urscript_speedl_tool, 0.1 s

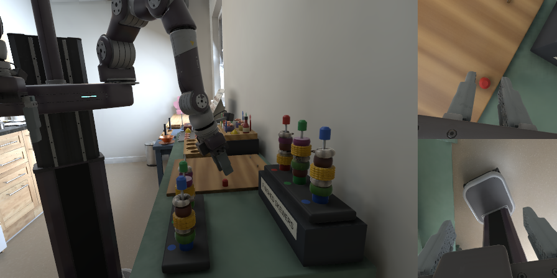R -423 86 451, 0 100 0, -94 0 -34, 94. L 37 244 651, 36 92 16, 40 0 -92, 32. Base. Camera 317, -1 23 97, 100 4 0

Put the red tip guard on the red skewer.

speedl(in_tool([0.002, 0.003, 0.001, 0.00, 0.00, 0.00]), a=5) # right
rq_move(0) # right
speedl(in_tool([-0.036, 0.001, 0.071, 0.12, -0.02, -0.04]), a=5) # left
rq_move(169) # left
set_base([0.000, 0.000, 0.00])
